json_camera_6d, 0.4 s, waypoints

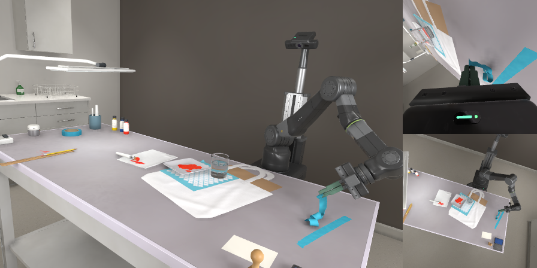R 410 199 913, -80 51 31, 42 85 -30, 2. Camera 450, 7 -97 -23
{"arm": {"position": [0.410, 0.199, 0.913], "rotation": [0.421, 0.110, 0.901, 0.422, 0.855, -0.302], "gripper": 0.002}}

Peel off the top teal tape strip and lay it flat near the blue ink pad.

{"arm": {"position": [0.404, 0.170, 0.890], "rotation": [0.295, 0.068, 0.953, 0.438, 0.877, -0.198], "gripper": 0.000}}
